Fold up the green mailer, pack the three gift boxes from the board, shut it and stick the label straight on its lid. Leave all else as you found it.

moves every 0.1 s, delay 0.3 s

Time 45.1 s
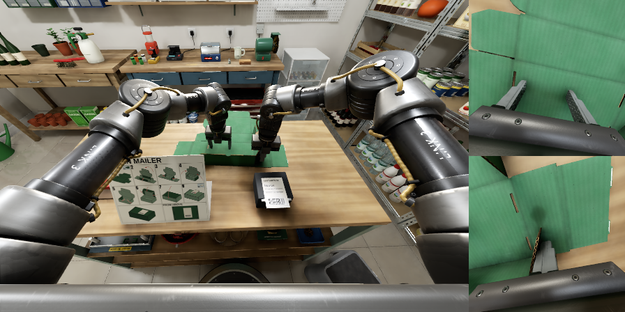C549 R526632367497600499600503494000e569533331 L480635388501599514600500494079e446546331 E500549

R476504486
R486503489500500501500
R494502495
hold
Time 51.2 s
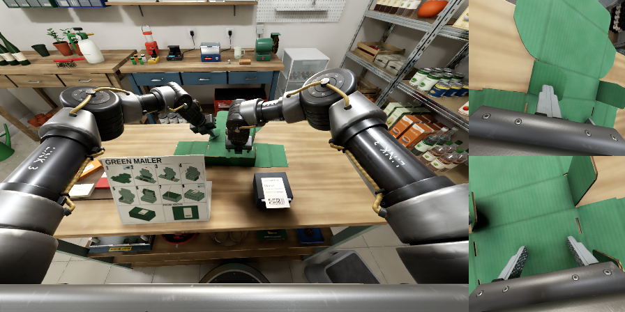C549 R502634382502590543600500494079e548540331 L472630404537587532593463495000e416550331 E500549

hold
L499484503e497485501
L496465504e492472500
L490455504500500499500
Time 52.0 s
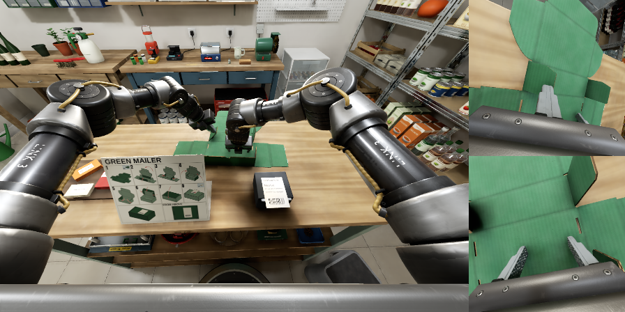C549 R502634382502590543600500494079e548540331 L471619404540586533591459495000e412543330 E500549

L493504520506499530500
L496504515505499522500
L498501509
L498502504501500503500
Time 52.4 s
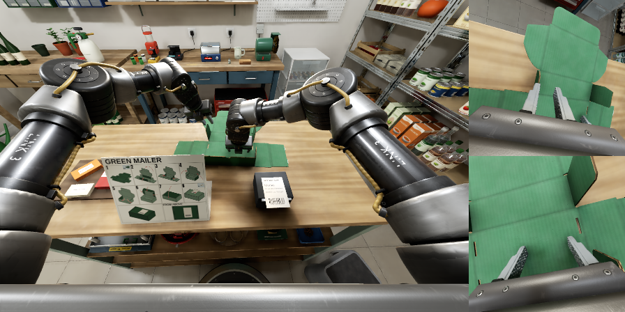C549 R502634382502590543600500494079e548540331 L465612408521591536598480494034e422535331 E500549

L498503503
R501513501 L501503503
L501503503
hold
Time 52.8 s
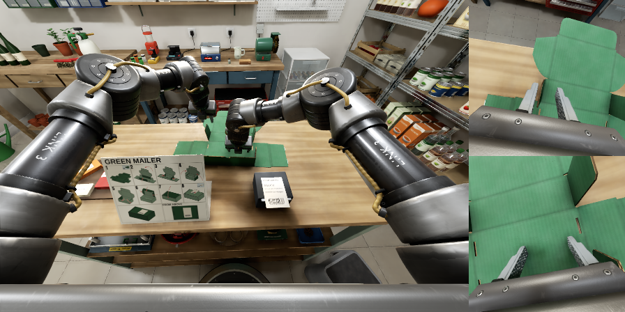C549 R502634382503590543600500494079e548540331 L464612412503591541600500495035e434534331 E500549

hold
hold
L500504504
L499504505
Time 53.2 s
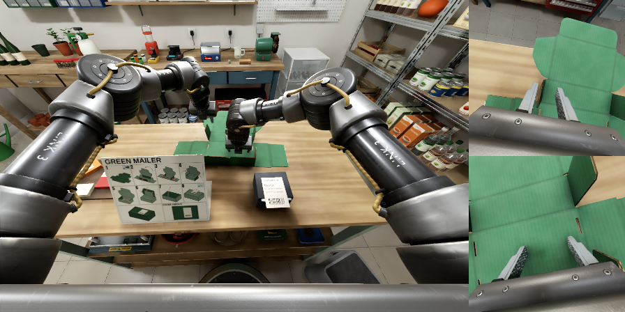C549 R502634382502590543600500494079e548540331 L464612412502591541600500494035e434534331 E500549

L499504504
hold
hold
L501519502500500500497
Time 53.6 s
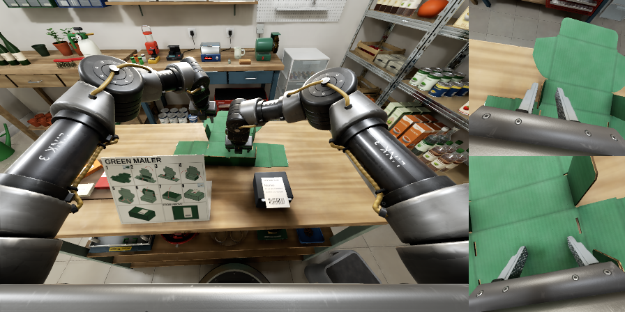C549 R502634382502590543600500494079e548540331 L464613412502591541600500494035e434535331 E500549

L502535502499500500497
L502537501
L501525502500500500468
L500513502
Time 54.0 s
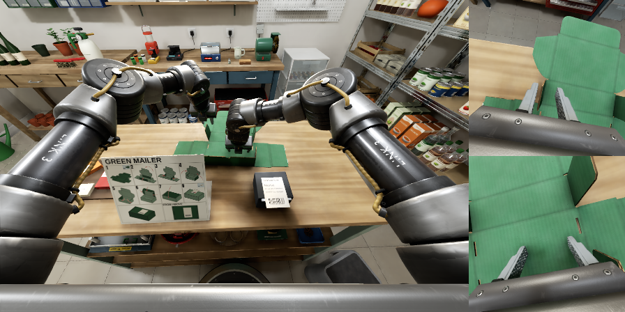C549 R502634383502590543600500494079e548540331 L464617412502591541600500494033e434536332 E500549

hold
L501501501
L501499499501500500500
L500495492502500499500
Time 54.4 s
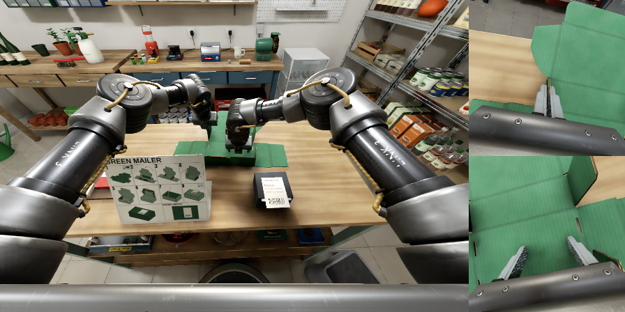C549 R502634382502590543600500494079e548540331 L464625412502591541600500494003e436543332 E500549

L500491483503500499500
R501513501 L500490477503500499500
L501492474503501500500
L502496473502502499500e476486496
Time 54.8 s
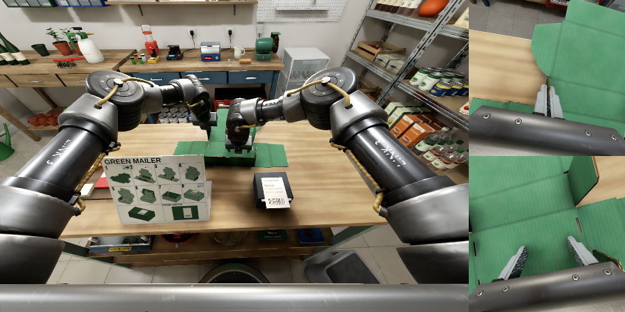C549 R502634382502590543600500494079e548540330 L464625411502590543600500495003e432542332 E500549

L504499472502503499500e479488496
L504504473502503499500
R503513503 L504510473501503499500
L504515475500503499500
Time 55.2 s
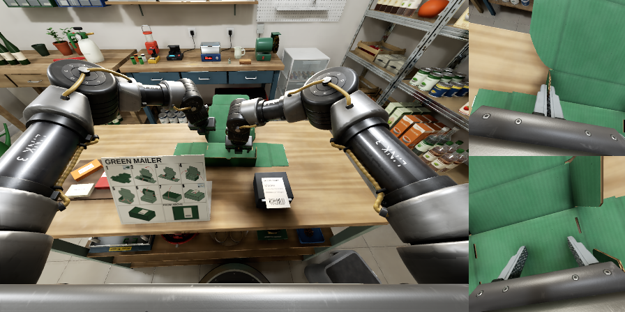C549 R502634382502591542600500496079e549540331 L463622402501586551600501497003e420536331 E500549

L504520477500503499500
L504524480500503500500
L504526484
L504522490497503500500
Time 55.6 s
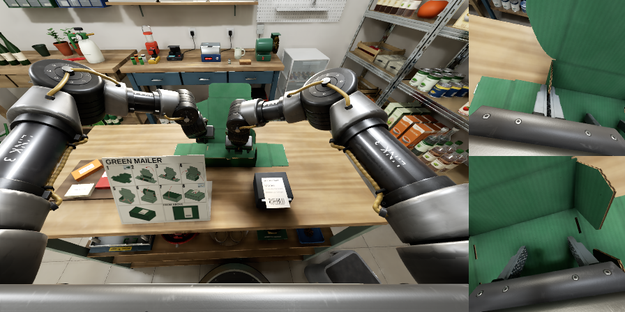C549 R502634382502590543600500495079e549540331 L463624392501581559600500497002e414536330 E500549

L504517496
L504512500
hold
hold
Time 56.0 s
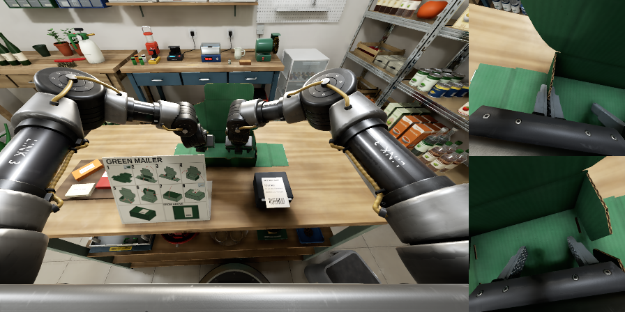C549 R502634382502590543600500495079e549540331 L463629387502579561600500497003e412539330 E500549

L504510501
hold
L504511501
L504513500
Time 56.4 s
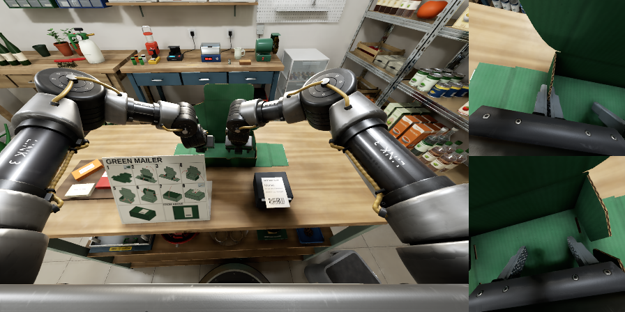C549 R502634382502590543600500495079e549540331 L463629387502579561600500496003e412540330 E500549

R502513503 L503514499
hold
hold
hold
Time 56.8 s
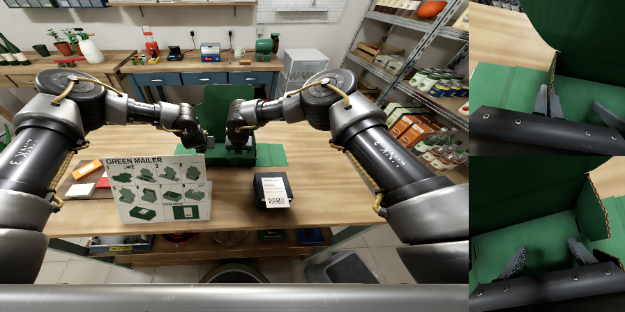C549 R502634382502590543600500495079e549541332 L463630387502579561600501496003e412540331 E500549

hold
R503504503 L504507502
R503493503 L504506502
R503473503 L503505502
